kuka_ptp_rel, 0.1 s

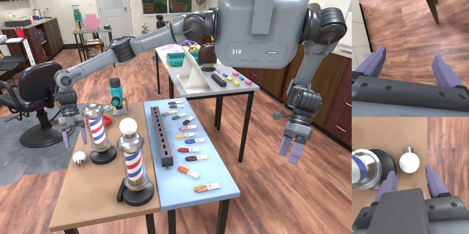R joints -1 73 -7 45 -65 25 14, 353 -718 77, 45 28 -85, 53 -85 0, 60. L joints -30 4 -18 139 13 -82 93, 326 137 118, 42 -20 -88, -90 -5 -42, 94. Torso joints 537. Camera 1006 -120 641, -85 -19 -50, -21 98 -2

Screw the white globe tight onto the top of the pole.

R: PTP_REL {A1 3.45, A2 -0.91, A3 -3.22, A4 -1.14, A5 0.22, A6 -0.49, A7 -0.42}
L: PTP_REL {A1 0.03, A2 0.05, A3 -0.05, A4 -0.01, A5 0.00, A6 0.00, A7 0.07}
